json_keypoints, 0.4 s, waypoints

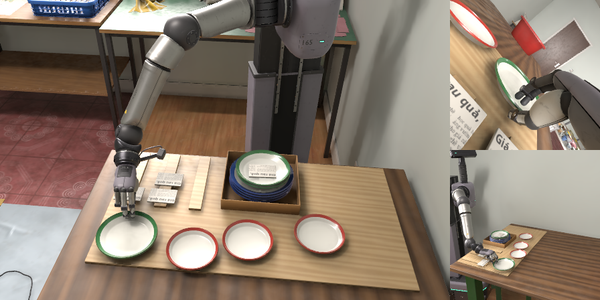R 486 -561 30, 42 -5 -91, 90 -12 42, 16, tips 13 25 105, 20 53 105, 5 54 106, -8 34 56. Base. Camera 1228 -450 796, -77 13 -62, 16 99 1
{"arm": {"points": [436.3, -554.5, 139.1, 469.8, -558.7, 22.6, 502.5, -563.1, 37.8], "thumb": [13.1, 24.7, 104.7], "index": [19.8, 53.4, 105.5], "middle": [5.2, 53.8, 105.7], "ring": [-8.5, 33.8, 55.9]}, "base": [0.0, 0.0, 0.000]}

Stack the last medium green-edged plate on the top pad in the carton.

{"arm": {"points": [447.3, -555.0, 133.9, 488.2, -560.3, 20.7, 506.2, -562.7, 29.1], "thumb": [12.5, 33.2, 104.6], "index": [19.9, 44.1, 105.6], "middle": [5.2, 44.2, 105.8], "ring": [-8.5, 33.1, 55.4]}}
